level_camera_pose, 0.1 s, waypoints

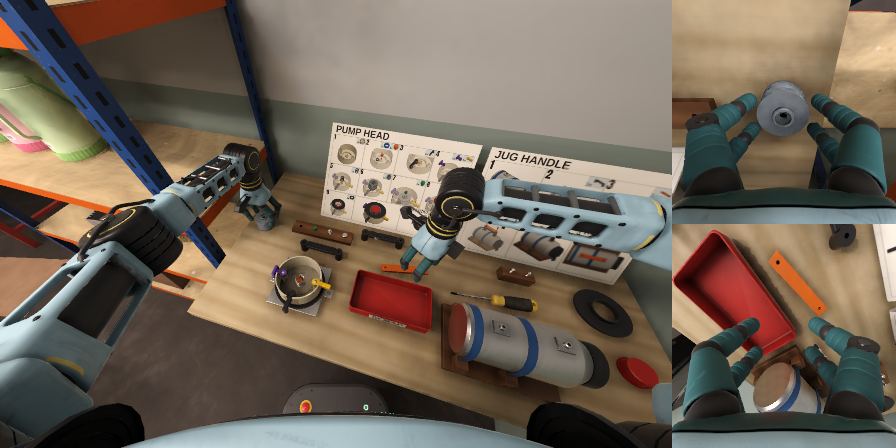R 200 474 268, 0 100 -1, 78 1 63, 50, tips 19 -33 131, 19 33 131, -19 33 131, -19 -33 131. L -237 555 489, -1 100 0, -96 -1 29, 55, tips 19 36 131, 19 -36 131, -19 -36 131, -19 36 131. Base. Camera 599, 0 77 63, 100 0 0
R550618317500600499578501563050t500500500i500500500m500500500r500500500 L441639372499600500404499529055t500500500i500500500m500500500r500500500 B500500500

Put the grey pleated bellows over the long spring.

R550618317500600499578501563049t500500499m500501500 L441640373500600500405500530054t500497500i500503500m500503500r500497500 B499500499
